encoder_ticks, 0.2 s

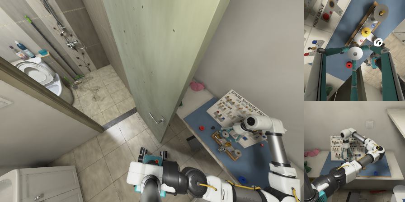R joints 96 98 -80 100 -89 103 44, 360 -549 996, 0 -1 -100, -75 67 0, 44, tips 0 -25 197, 25 14 199, -27 14 199. Torso joints 321. Base. Camera 92 -2 1830, 50 8 -86, 15 -99 -1
3139,3165,1141,3189,1038,3217,2547,44,0,-25,197,25,14,199,-27,14,199,321,0,0,2048

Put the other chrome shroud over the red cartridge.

3138,3166,1140,3188,1038,3215,2545,28,0,-13,194,-6,4,189,5,3,188,321,0,0,2048
